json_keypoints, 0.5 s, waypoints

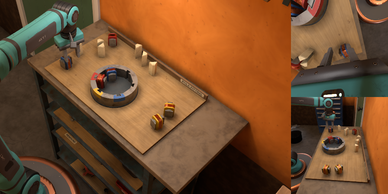R 436 292 102, 1 -1 -100, -99 -11 -1, 44. Camera 119 -855 1197, 34 56 -76, 88 -47 5
{"arm": {"points": [434.3, 292.4, 222.3, 467.5, 295.4, 102.7, 404.2, 288.2, 101.9]}}

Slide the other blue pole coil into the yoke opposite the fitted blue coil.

{"arm": {"points": [416.0, 329.6, 221.5, 445.5, 341.1, 101.4, 386.1, 318.0, 101.5]}}
